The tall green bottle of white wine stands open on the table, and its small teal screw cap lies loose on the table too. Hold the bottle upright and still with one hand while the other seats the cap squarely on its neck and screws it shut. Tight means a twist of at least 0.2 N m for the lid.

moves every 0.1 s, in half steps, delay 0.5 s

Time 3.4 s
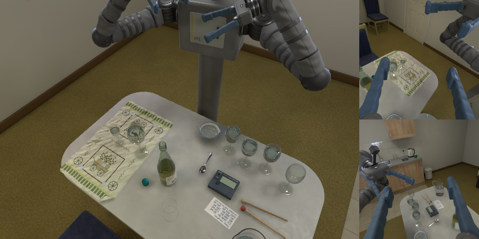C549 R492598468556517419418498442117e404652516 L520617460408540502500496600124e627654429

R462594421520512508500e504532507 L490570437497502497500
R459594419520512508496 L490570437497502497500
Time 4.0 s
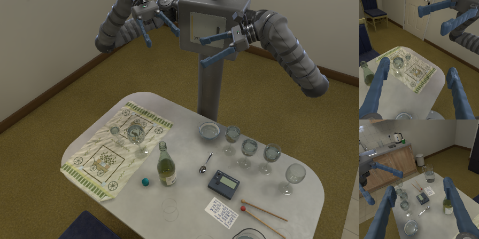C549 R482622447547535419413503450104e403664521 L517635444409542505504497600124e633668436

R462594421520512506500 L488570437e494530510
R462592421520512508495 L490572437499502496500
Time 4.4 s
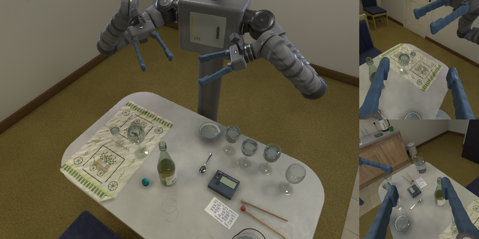C549 R475638433540546421410505457095e404668521 L515648433410543507506497600124e635675439

R460592421520512508500e525510466 L488570437497502497500
R462592421520512508496 L488570437497502497500
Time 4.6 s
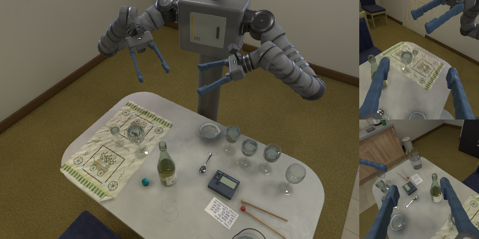C549 R472647426537552423408506460091e405669520 L514654428411544508508498600124e635677440

R462592421518512506500 L488570437499502496500
R462592421518512506497 L488572437499502496500
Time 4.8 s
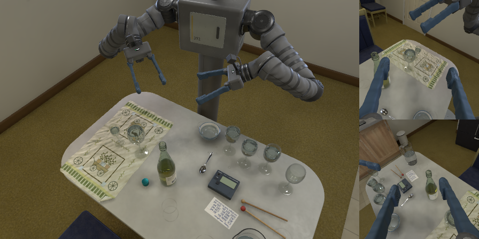C549 R469655418533558425407506464086e406670518 L513660422411545509508498600124e634680441

R462594422516510507500 L488570439499502496500
R464594424516510507495 L490572439497502497500
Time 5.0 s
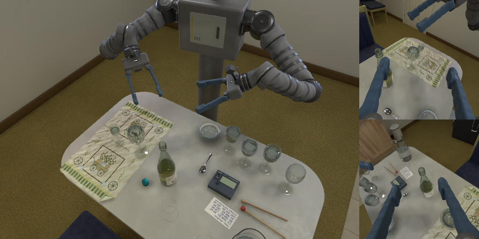C549 R465663411529563428406506467082e408670515 L512667416412546509509498600124e633681441

R467598427516510507500 L490570437498502498500
R468600429518512506495 L488572437498502498500
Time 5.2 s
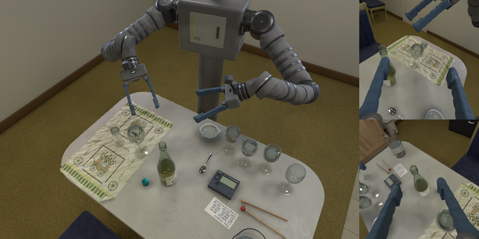C549 R461674402525569432404507472075e411671512 L511674409412547510511498599124e632683441

R473606434518512506500 L488572437500502498500
R477610442520512508497e552486447 L487572441499502496500
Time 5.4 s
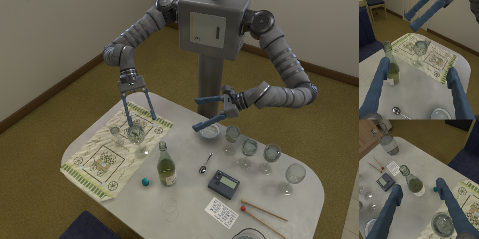C549 R458682395522573435403506475071e414671508 L510681404413548511512498599124e629684441

R483614453523514509500e556482446 L485572442499502496500
R492618465525516509497 L481574445497502497500
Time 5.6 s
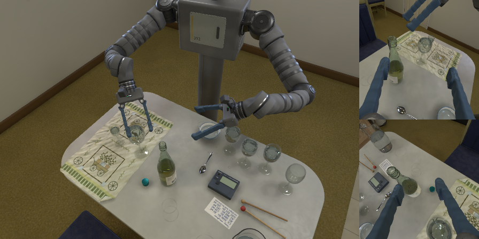C549 R455691389519577439403506478066e418671504 L509687398413548512513499599124e627685440

R501622479525516509500e567494450 L478578450497502497500
R508626488523514509500e568502456 L475578454497502497500
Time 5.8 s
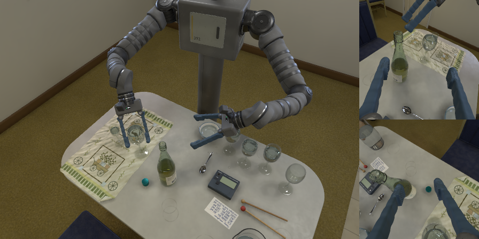C549 R453698384516580442402505481065e422671499 L508692394413549512514499599124e624686439

R509618494516510507500 L471582463499502496500
R509610496512506506497 L467582471499504496500
